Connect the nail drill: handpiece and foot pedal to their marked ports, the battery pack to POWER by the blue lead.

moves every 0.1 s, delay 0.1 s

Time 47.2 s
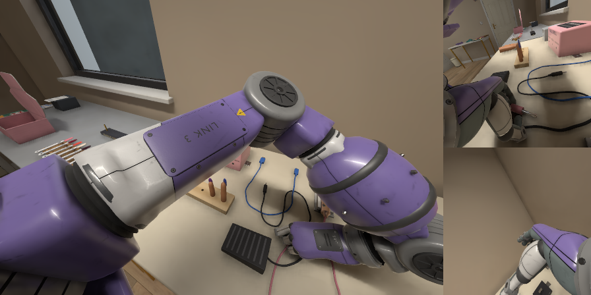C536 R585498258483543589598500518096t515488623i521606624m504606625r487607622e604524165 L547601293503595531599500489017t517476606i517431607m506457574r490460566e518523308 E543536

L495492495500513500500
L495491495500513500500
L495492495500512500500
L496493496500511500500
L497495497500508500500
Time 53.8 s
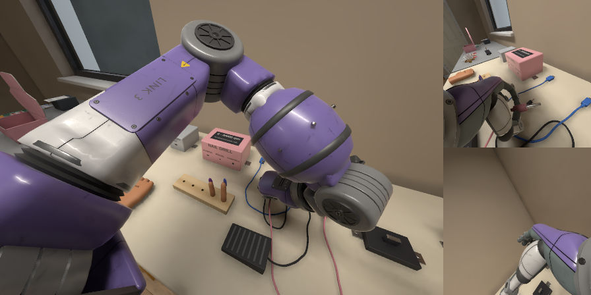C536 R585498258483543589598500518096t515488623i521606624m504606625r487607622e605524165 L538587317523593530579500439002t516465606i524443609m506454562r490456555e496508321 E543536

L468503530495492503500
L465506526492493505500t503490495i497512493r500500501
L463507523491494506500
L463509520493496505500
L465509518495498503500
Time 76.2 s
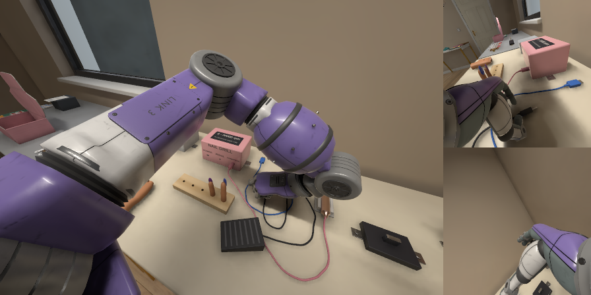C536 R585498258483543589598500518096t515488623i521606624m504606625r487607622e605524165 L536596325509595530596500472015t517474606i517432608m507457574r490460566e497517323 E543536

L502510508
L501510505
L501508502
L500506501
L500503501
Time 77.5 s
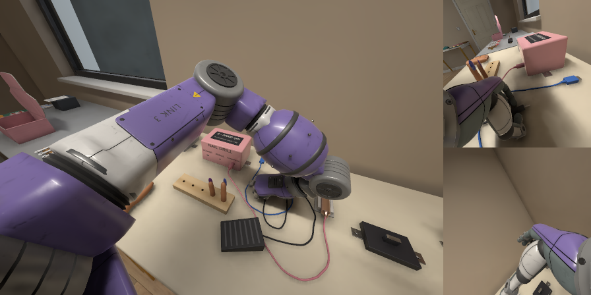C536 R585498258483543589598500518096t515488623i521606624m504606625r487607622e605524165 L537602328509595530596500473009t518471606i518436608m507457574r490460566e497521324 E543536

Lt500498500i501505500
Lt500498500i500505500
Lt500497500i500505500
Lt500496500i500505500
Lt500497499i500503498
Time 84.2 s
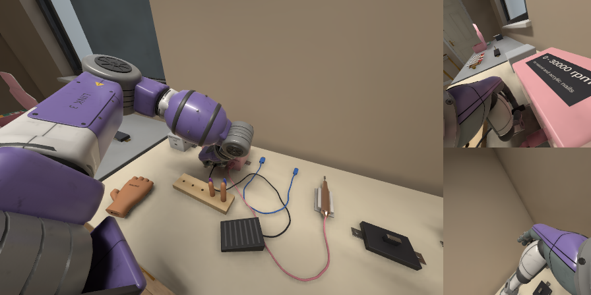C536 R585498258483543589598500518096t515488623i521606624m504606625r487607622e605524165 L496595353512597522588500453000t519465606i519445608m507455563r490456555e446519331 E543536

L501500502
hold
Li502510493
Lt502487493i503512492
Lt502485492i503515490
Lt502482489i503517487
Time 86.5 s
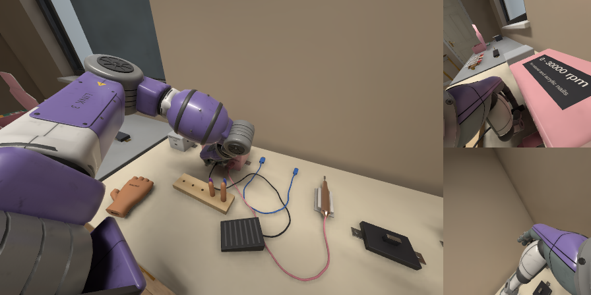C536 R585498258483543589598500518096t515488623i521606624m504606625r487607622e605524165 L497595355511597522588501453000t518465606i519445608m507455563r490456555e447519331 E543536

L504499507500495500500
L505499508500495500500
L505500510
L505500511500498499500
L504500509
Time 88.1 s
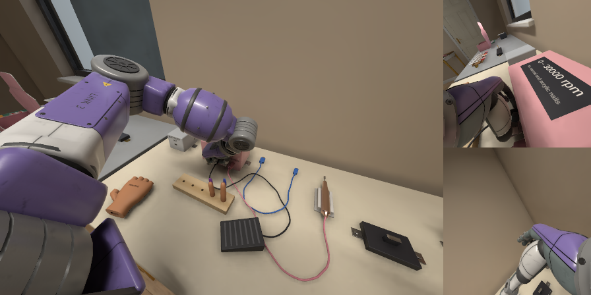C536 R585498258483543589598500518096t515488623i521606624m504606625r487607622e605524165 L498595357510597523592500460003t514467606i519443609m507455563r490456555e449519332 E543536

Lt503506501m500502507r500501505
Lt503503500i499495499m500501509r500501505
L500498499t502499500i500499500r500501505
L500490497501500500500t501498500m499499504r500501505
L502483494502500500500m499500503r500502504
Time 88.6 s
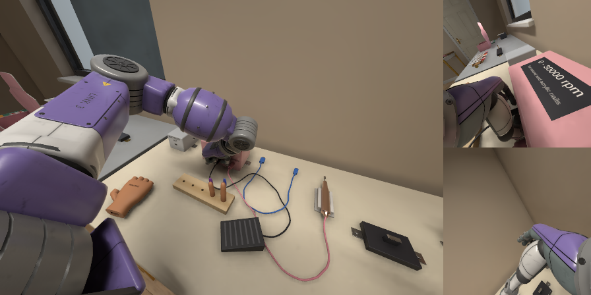C536 R585498258483543589598500518096t515488623i521606624m504606625r487607622e605524165 L498594357510597522592500460011t517472606i517435608m507457572r490458562e449519332 E543536

L509481489505500498500r500501503
L518483484509501496500m500500501
L527486482513501494500
L533488480515501493500
L536491480515502493500
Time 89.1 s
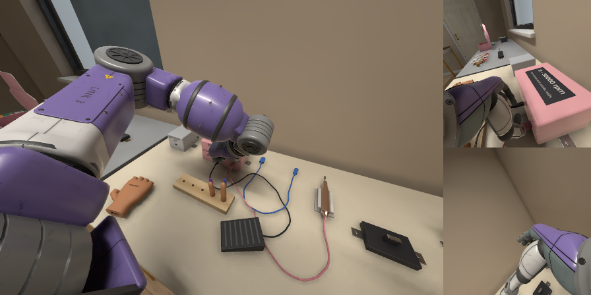C536 R585498258483543589598500518096t515488623i521606624m504606625r487607622e605524165 L507584350517591538591500459010t517471606i518435608m506457574r490460566e454515332 E543536

L539493480515502493500
L543496482513502494500e550498495
L546499485510502495500e554493489
L548502488507503497500e553493485
L547505491504503498500e546502485
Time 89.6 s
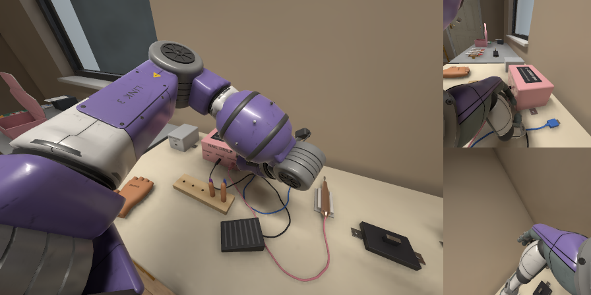C536 R585498258483543589598500518096t515488623i521606624m504606625r487607622e605524165 L530582341528577557590501455010t517471606i518435608m506457574r490460566e479514329 E543536

L547509495500502500500e540509486
L547511498497502501500e537511485
L548513500493503503500
L544515502490503505500
L534513505487503506500
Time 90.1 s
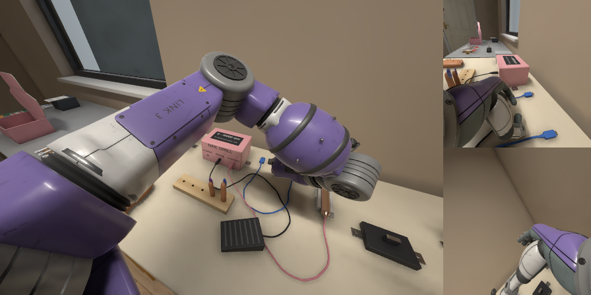C536 R585498258484543589598500518096t515488623i521606624m504606625r487607622e604524165 L556587339528581552588501452010t517471606i518435608m506457574r490460566e501518321 E543536

L524512507485502507500
L516510508485501507500
L511508507486501507500
L506506506489501506500
L503505506491501505500
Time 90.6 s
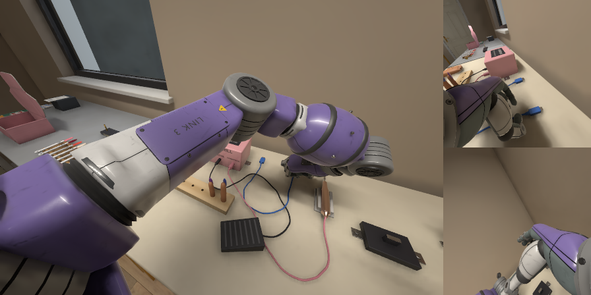C536 R585498258483543589598500518096t515488623i521606624m504606625r487607622e605524165 L567594341517594528587500450010t517471606i518435608m506457574r490460566e511525315 E543536

L502504504493501504500
L501502503495501502500
L501501501498500501500
hold
hold
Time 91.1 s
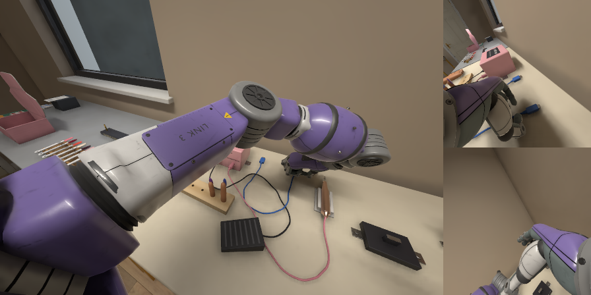C536 R585498258483543589598500518096t515488623i521606624m504606625r487607622e605524165 L567595343512597519586500449010t517471606i518435608m506457574r490460566e513527313 E543536

L500501501
L499504503500502500500
L499508505500503500500
L500511506500503500500
L501512505
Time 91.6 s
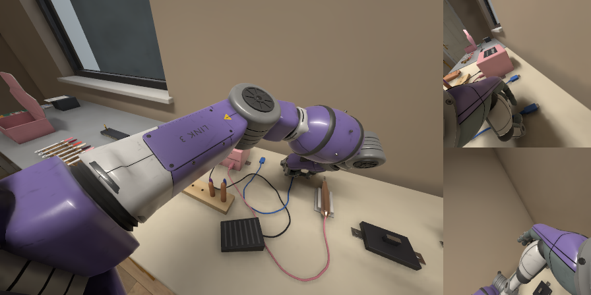C536 R585498258483543589598500518096t515488623i521606624m504606625r487607622e605524165 L567598344512597519585500447010t517471606i518435608m506457574r490460566e513528314 E543536

L501511503500501500500
L501509502
hold
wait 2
Lt500498500i500503500
Lt500496500i500505500
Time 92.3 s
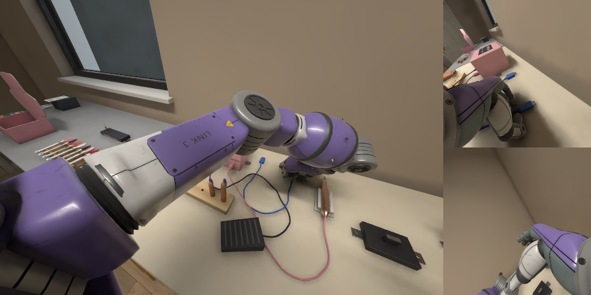C536 R585498258483543589598500518096t515488623i521606624m504606625r487607622e605524165 L568602345512597519584500446010t517471606i518435608m506457574r490460566e513531313 E543536

hold
Lt500497500i500505500
Li500505500
Lt500498500
Lt500498500i500505500
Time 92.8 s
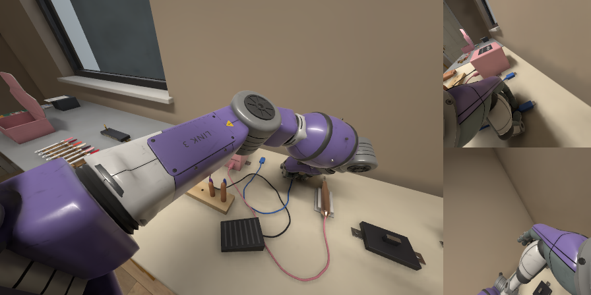C536 R585498258483543589598500518096t515488623i521606624m504606625r487607622e605524165 L568602345512597519584500446002t517467606i518442608m506457574r490460566e513531313 E543536

Lt500497500i500505500
Lt500497500
Lt500497500i500504500
Lt501498499i501503498
Lt502489494i503511493m500500498r500500497
Lt503481488i504518487m500500497
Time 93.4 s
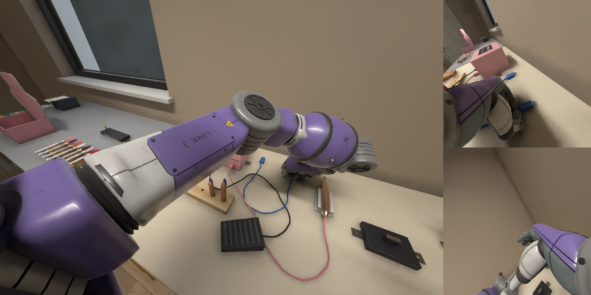C536 R585498258483543589598500518096t515488623i521606624m504606625r487607622e605524165 L568602345512597519584500446000t517463606i519446608m506457574r490460566e513531313 E543536

Lt502484490i503516489m500500497r500500497
Lt501488493i502512493m500500497r500500497
Lt501491495i502509495m500500497r500500497
Lm500500497r500500497
Lt501490495m500500497r500500497
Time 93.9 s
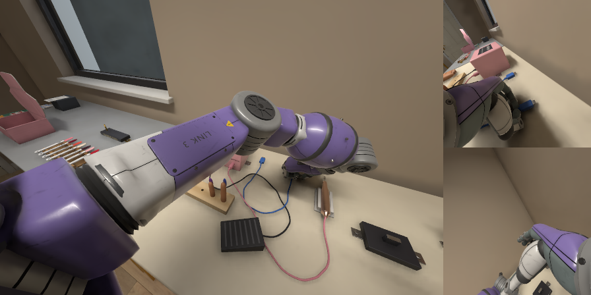C536 R585498258483543589598500518096t515488623i521606624m504606625r487607622e605524165 L568602345512597519584500446000t518462606i520448607m506457569r490460561e513531313 E543536

hold
Lm500500497r500499497
hold
hold
Lm500499498r500499499
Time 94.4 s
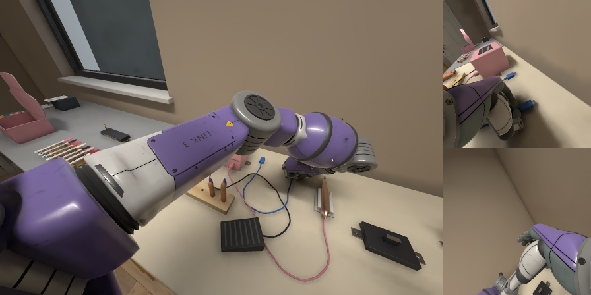C536 R585498258483543589598500518096t515488623i521606624m504606625r487607622e605524165 L568602345512597519584500446000t517463606i519448607m506457565r490459557e513531313 E543536

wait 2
L499494499501499499500
L497486498502498499500
L494477498504496498500
L490473497506493498500
L484467495509488497500
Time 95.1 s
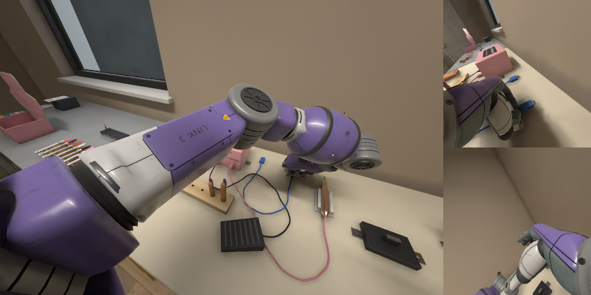C536 R585498258483543589598500518096t515488623i521606624m504606625r487607622e605524165 L566596345513597522586500448000t517463606i519448607m506456563r490458556e511528315 E543536

L477465493511485496500
L471469493513483496500t502487493i503512493m500499500r500499500
L467474493514481497500t502485491i503514491e486477504
L462478494515481497500t503483489i504516489e487469500
L457481496514481497500t503481487i504518487e484468500
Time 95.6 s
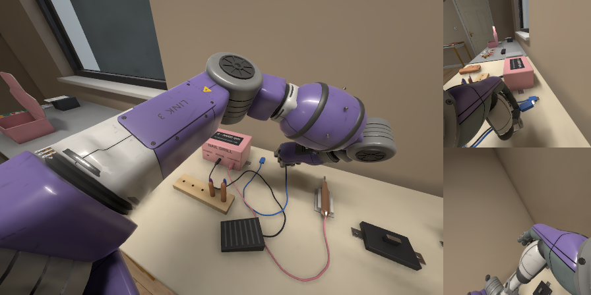C536 R585498258483543589598500518096t515488623i521606624m504606625r487607622e605524165 L553579342511588546597501474000t517462606i519448607m506455563r490457556e504516318 E543536

L453485501512484498500t503479485i504519485e476477506
L449489504510487499500t504478484i505520484e470485511
L449495508506492499500
L447499511503496500500
L447503512501499501500t503479486i504519486m500500499
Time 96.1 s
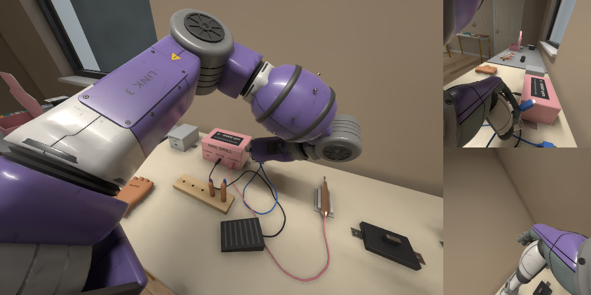C536 R585498258483543589598500519096t515488623i521606624m504606625r487607622e604524164 L528572344501576565600499499000t517462606i519449607m506455563r490457556e490504323 E543536

L448506512499502501500i504519485
L449510510495505501500r500500499
L448514507492509502500t503482489i504516488e440511508
L451519504490512502500t503480487i504518486e434523506
L455523503487514502500t503478485i504520484e427536502
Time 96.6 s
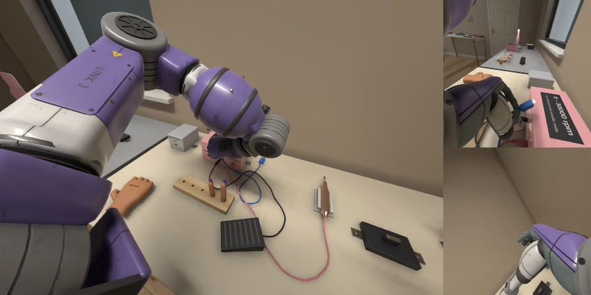C536 R585498258483543589598500519096t515488623i521606624m504606625r487607622e604524165 L499576350505580560600500491000t517462606i519449608m506455562r490457555e460505329 E543536

L461525503485516501500t504477484i505520484e430541494
L469526503485516501500t503479486i504519485e441537488
L479524504487513500500t502483489i503516488e458528487
L488522504489511500500t502487492i503512492m500499499r500499499e471522490
L495515504492508499500t502489493i502511493r500499500
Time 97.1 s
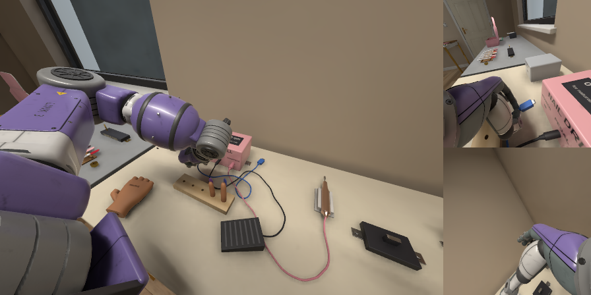C536 R585498258483543589598500518096t515488623i521606624m504606625r487607622e605524165 L481589350517592535594496465000t517462606i519449608m506455562r490457555e427524326 E543536

L498512503494505499500m500500501
L499506502497503499500m500501501r500500501
L500502501
hold
hold
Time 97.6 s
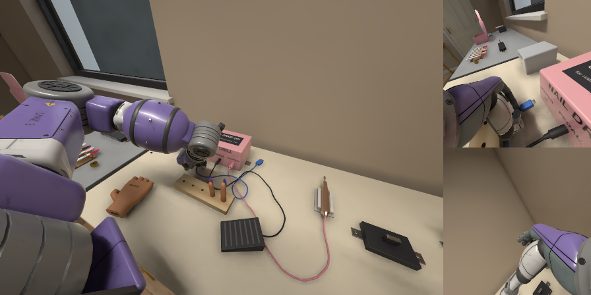C536 R585498258483543589598500518096t515488623i521606624m504606625r487607622e605524165 L480595351521595524590491457000t518463606i519449608m506455562r490456555e422528323 E543536

hold
hold
hold
L500500501498500502500
L501500502496500504500
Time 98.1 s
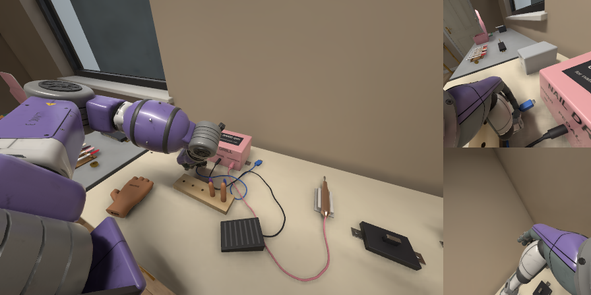C536 R585498258483543589598500518096t515488623i521606624m504606625r487607622e605524165 L480595351521595524590491457000t518463606i519449608m506455562r490456556e422528324 E543536

L502499503495500506500
L502499504494500508500
L502499505492501509500
L502499506492501509500
L502500505493500508500
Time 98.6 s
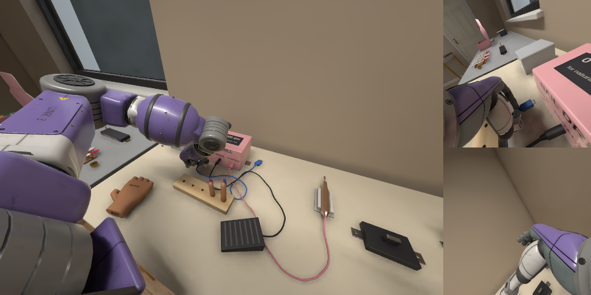C536 R585498258483543589598500518096t515488623i521606624m504606625r487607622e605524165 L480595353509599514590498457000t518463606i519449608m506455562r490456556e429525327 E543536

L502500504494500507500
L502500504
L502500504
L502500503
hold
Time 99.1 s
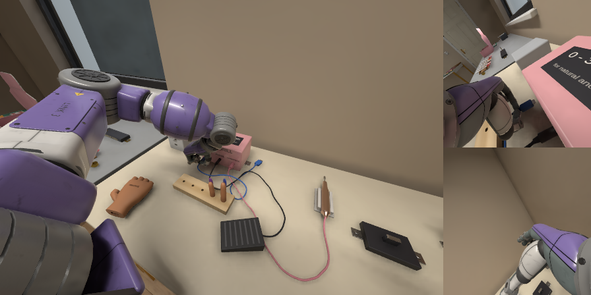C536 R585498258483543589598500518096t515488623i521606624m504606625r487607622e605524165 L481595355499600506590503457000t518463606i519449608m506455562r490456556e435524329 E543536

hold
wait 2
L500499501
L500499503
L501500503
L502500503
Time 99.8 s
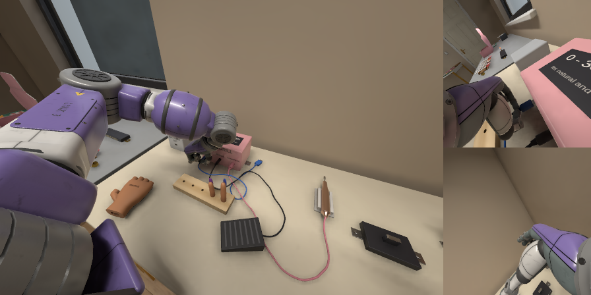C536 R585498258483543589598500518096t515488623i521606624m504606625r487607622e605524165 L481595356500600506590503457000t518463606i519449608m506455562r490456556e435524329 E543536

L502500503
L502500504
L503500505t502487493r500501500
L504499507t502485491i503514490
L505499508t503482489i503516488
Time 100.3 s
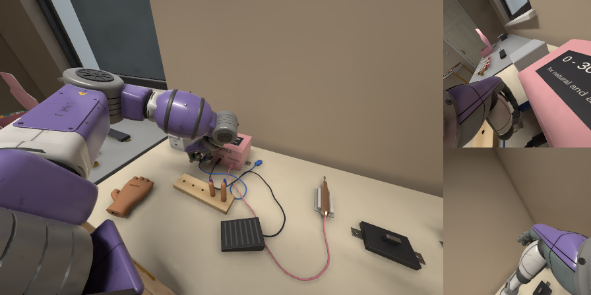C536 R585498258483543589598500518096t515488623i521606624m504606625r487607622e605524165 L482595357499600506590503457000t517463607i519448608m506455562r490457556e436524330 E543536

L505499507t504480487i504518486
L505499507t505479486i505519485
L505499507t506477484i505521482
hold
hold
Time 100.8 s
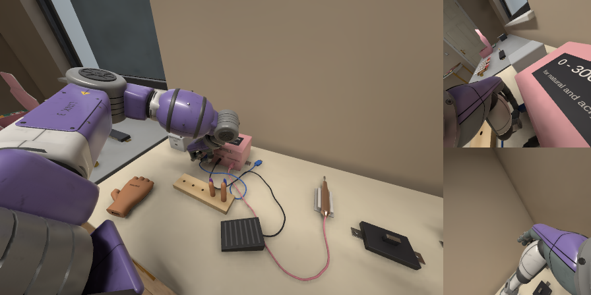C536 R585498258483543589598500518096t515488623i521606624m504606625r487607622e605524165 L483595359499600506590503457000t515462606i519448608m506455562r490457556e438523330 E543536

hold
L502500502t505479486i504518485m500500501r500500501
L501500500500500500500t504490494i502507493m500500504r500502504
Lt502503499i499493498m500501509r500503507
Lt502509502i498487500m500501507r500501506
Lt502511502i498487500r500501506
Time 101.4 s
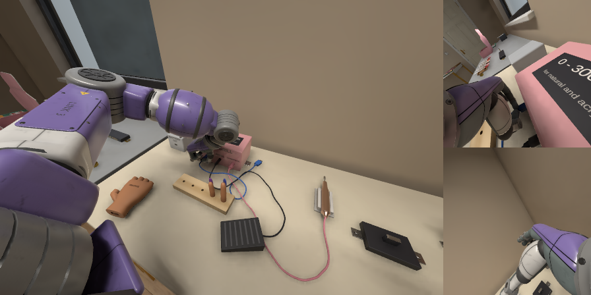C536 R585498258483543589598500518096t515488623i521606624m504606625r487607622e605524165 L483595358499600506590503457000t516462606i519446607m507456566r490459559e437523330 E543536

Lt502510503i499492501m500500502r500500504
Lt501504499i500498500m500500502
L500498499t500502498i500498500m500500504
L499490497501500500500t499502498i500497500
L500481495502500499500
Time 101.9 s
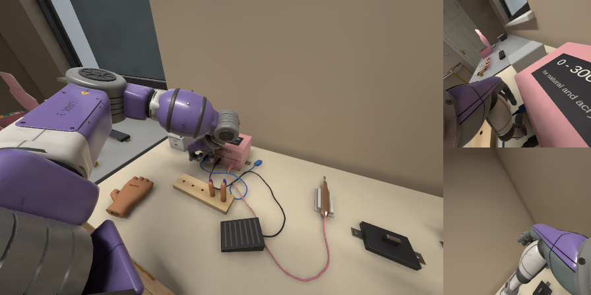C536 R585498258483543589598500518096t515488623i521606624m504606625r487607622e605524165 L483594358499600506590503457013t518473607i518434608m506456573r490460566e437523330 E543536

L507478491507501496500
L515478487512502493500
L523481486517503490500
L529484486520504488500
L535487485520505488500e520491505
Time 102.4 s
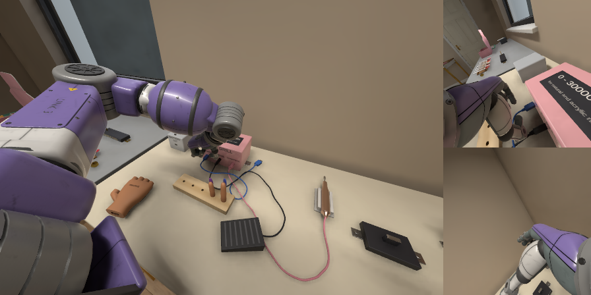C536 R585498258483543589598500518096t515488623i521606624m504606625r487607622e605524165 L489583354510597523589502455016t517475606i517431608m506456575r490460566e435521329 E543536

L541488486518505488500
L547491489514506491500
L550496492508507495500
L553500496502507499500
L554504500496508502500
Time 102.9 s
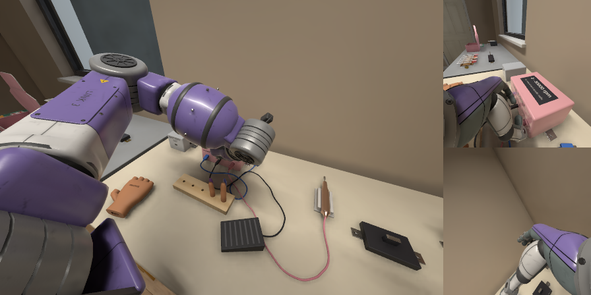C536 R585498258483543589598500518096t515488623i521606624m504606625r487607622e605524165 L512577348530583547584500446016t517475606i517431608m506456575r490460566e453517332 E543536

L548512508490509507500e539498498
L543520514486511511500e535502497
L531527519484510513500i499501501e529506497
L521527523484509513500e522510498
L510523521486508512500
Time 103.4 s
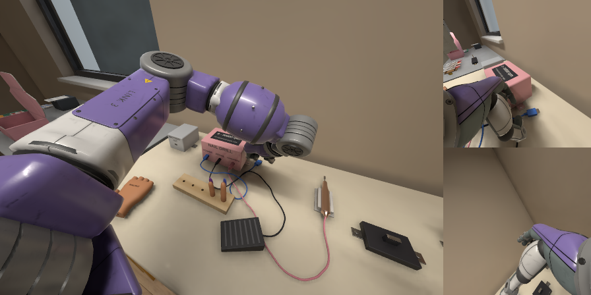C536 R585498258484543589598500518096t515488623i521606624m504606625r487607622e605524165 L536585352523594527574501433016t517475606i517431608m506456575r490460566e475517331 E543536

L505519517489507510500
L502514513492505507500
L501510509495503505500
L500506505497501503500
hold
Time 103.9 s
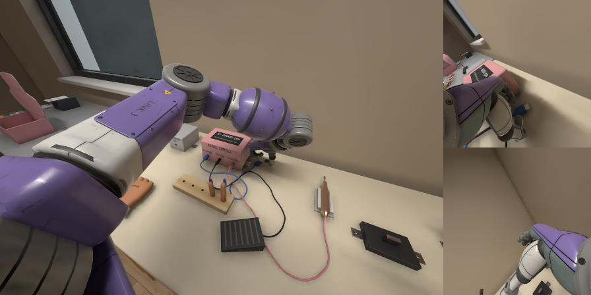C536 R585498258483543589598500518096t515488623i521606624m504606625r487607622e605524165 L540595359508599507567500425016t517475606i517431608m506456575r490460566e482523330 E543536

hold
hold
L499502502500501501500
L499504505499501503500
L499507506498501504500
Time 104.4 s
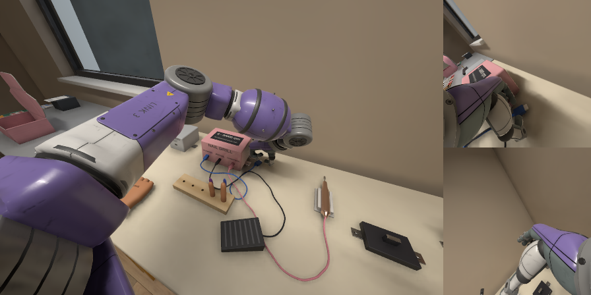C536 R585498258483543589598500518096t515488623i521606624m504606625r487607622e605524165 L540595360506600505566500425016t517475606i517432608m506456575r490460566e483523330 E543536

L499509506498501504500i500499500
L498511505498500503500
L498510504
L497509503i500498500
L497507502
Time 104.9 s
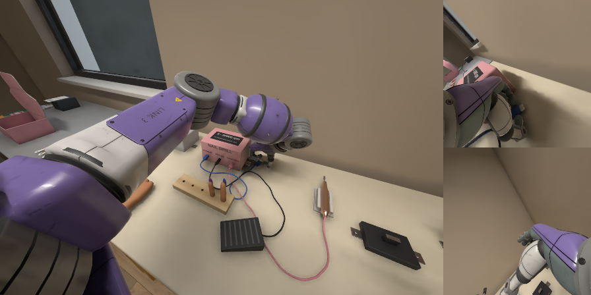C536 R585498258483543589598500518096t515488623i521606624m504606625r487607622e604524165 L540600362500600503565502424016t517475606i517433608m506456575r490460566e487526329 E543536

Li499497500
hold
L497502502
Li499497500
Lt500498500i500502500
Lt500495500i500504500
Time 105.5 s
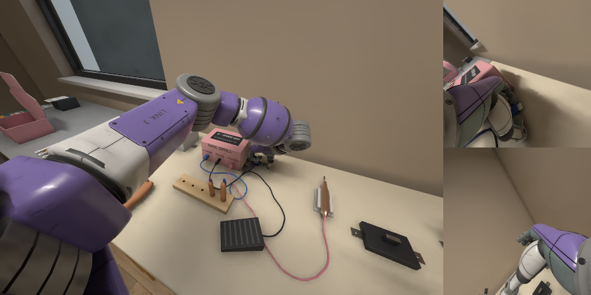C536 R585498258483543589598500518096t515488623i521606624m504606625r487607622e604524165 L540601362500600503565503424016t517475606i517432608m506456575r490460566e487527329 E543536

Li500505500
L498501501i500505500
Lt500498500i500503500
Lt500498500
L500500500t500495498i501506497m500500498r500500499
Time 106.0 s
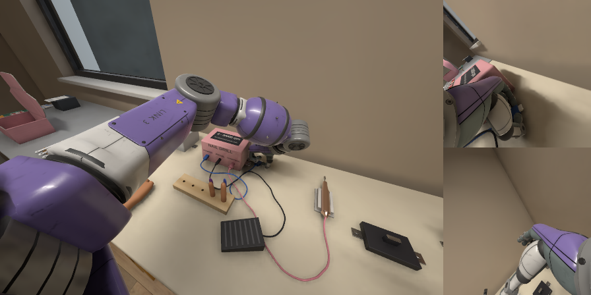C536 R585498258483543589598500518096t515488623i521606624m504606625r487607622e605524165 L539601362500600503565502424008t517470606i518439608m507456575r490460566e487527329 E543536

L501500500t501487494i503513493m500500497r500500497
L502500499500498499500t502485493i503515491m500500497
L504500499500497499500t501490495i502511494m500500497r500500497
L505500499500496499500t501493497i499510496m500500497r500500497
L506500498501495499500t501497499i498506498m500500497
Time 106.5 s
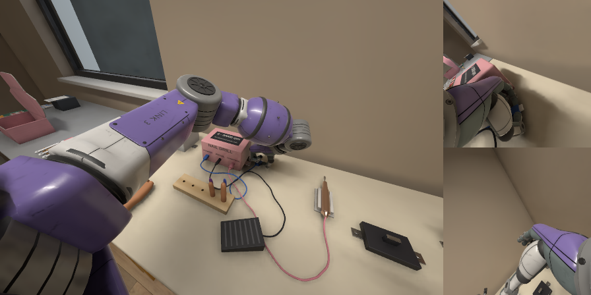C536 R585498258483543589598500518096t515488623i521606624m504606625r487607622e605524165 L540601362501600503568501426006t518469606i520439608m507456571r490459562e487527329 E543536

L507500497501495499500t500498499i499505498m500500497r500500497
L506500498500495499500m500500497
L506500499500495499500t500499498i501504498m500500497r500499498
L506500498500495499500t500499499m500500499
L504500498500496499500r500499501
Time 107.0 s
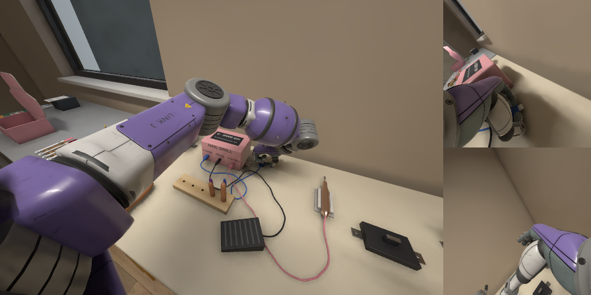C536 R585498258483543589598500518096t515488623i521606624m504606625r487607622e605524165 L544601361503600504574500433006t518469606i518439608m507456566r490459558e492529327 E543536

L502500500m500500502
L501500500
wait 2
Li500503499
Lt500500499i500501500
Lt500501500i500499500
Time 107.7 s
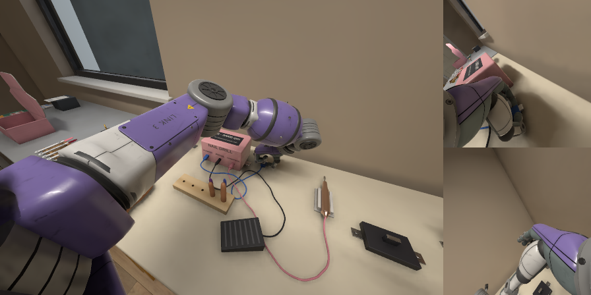C536 R585498258483543589598500518096t515488623i521606624m504606625r487607622e605524165 L545601361504600504576500435006t518469607i518439608m507456568r490458560e493529327 E543536

Lt500502500i500499500
Lt500502500i500498499
Lt500503500i500497499
Lt499504500i499494500m500500501r500500501
Lt499502500m500500504r500501503
